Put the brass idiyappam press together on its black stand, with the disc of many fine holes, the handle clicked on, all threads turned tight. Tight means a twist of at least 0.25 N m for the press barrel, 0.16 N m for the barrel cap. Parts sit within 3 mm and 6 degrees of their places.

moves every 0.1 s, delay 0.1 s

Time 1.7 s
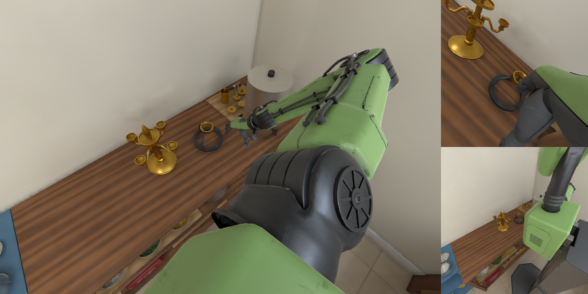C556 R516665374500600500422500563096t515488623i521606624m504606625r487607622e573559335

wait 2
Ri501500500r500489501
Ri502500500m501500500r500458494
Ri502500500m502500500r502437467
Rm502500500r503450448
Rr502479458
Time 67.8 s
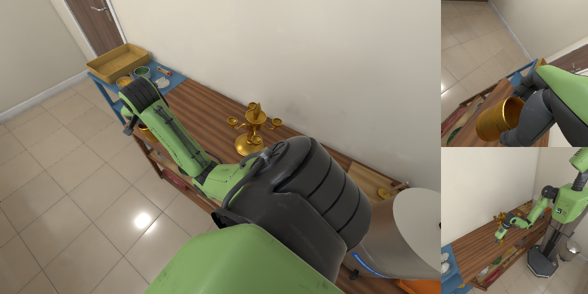C556 R434620355515596522413502549051t514512624i523578625m506578626r490543556e493621304

R507495497501500501500 B446500488
B448501487
R499499500 B456500488
B470500493
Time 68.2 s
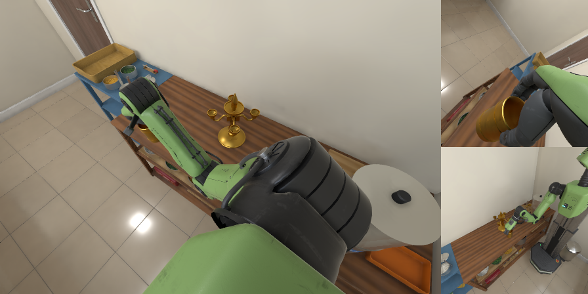C556 R433618355514596523413501549051t514512624i523578625m507577625r490543556e490622306

B486500497
B498500494
B502500487
B501500476
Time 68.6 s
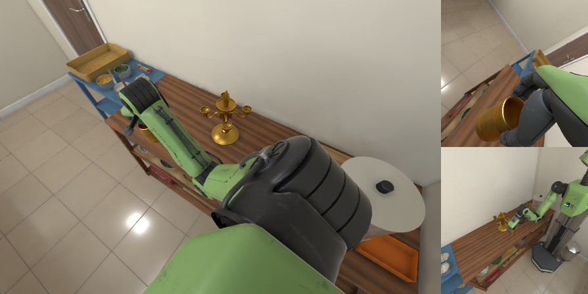C556 R434619355514596523413501549051t514512624i523578625m507578625r490543556e492622305

R503498499 B500500465
B500500455
Rt503530494m499484495 B500500445
B499500438
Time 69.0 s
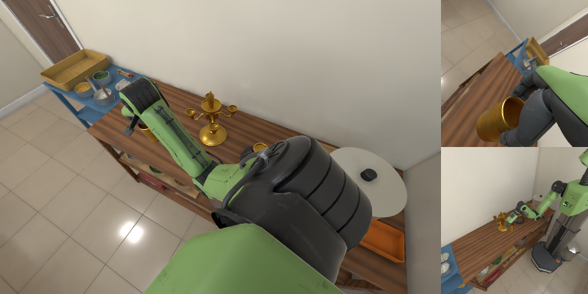C556 R434619355514596523413501549051t514512624i523578625m507578625r490543556e491622305

R500499501 B500500431
B500500426
B500500422
R501498499500500500500 B500500420
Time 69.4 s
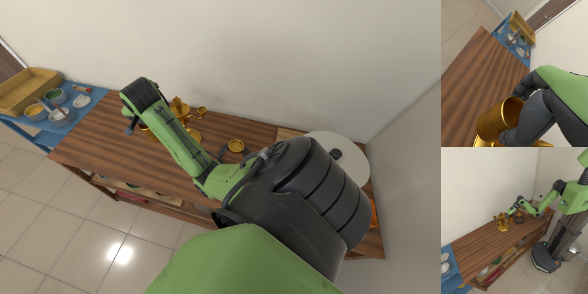C556 R434619355514596523413501549051t515512624i523578625m507577625r490543556e492622305

B500500418
B500500419
B500500421
B500500424
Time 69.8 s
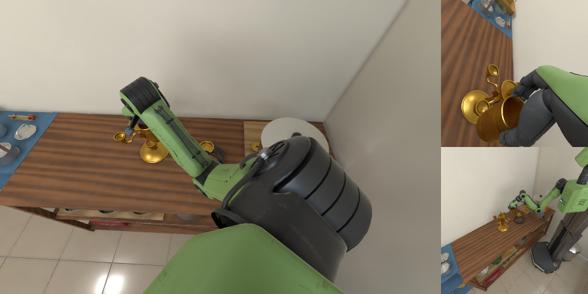C556 R434619355514596523413502549051t515512624i523578625m507577625r490543556e492622305

B500500429
B500500436
B500500445
B500500453
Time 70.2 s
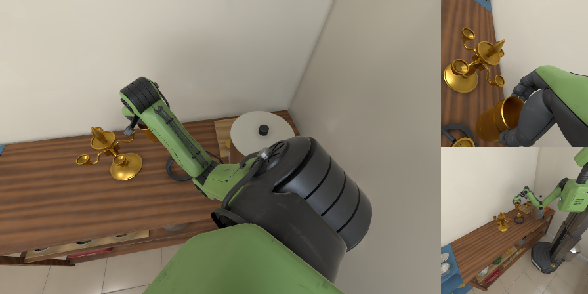C556 R434619355514596523413501549051t515512624i523578625m507577625r490543556e492622305

B500500462
B500500472
R499498499 B500500483
hold
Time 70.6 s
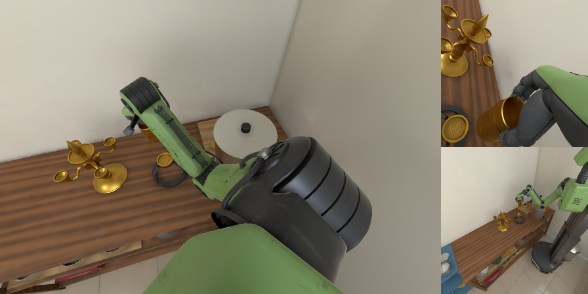C556 R434619355514596523413501549051t515512624i523578625m507577625r490543556e491622305

hold
R499500499 B500500500
R499508500499502501500
R498519501497505503500
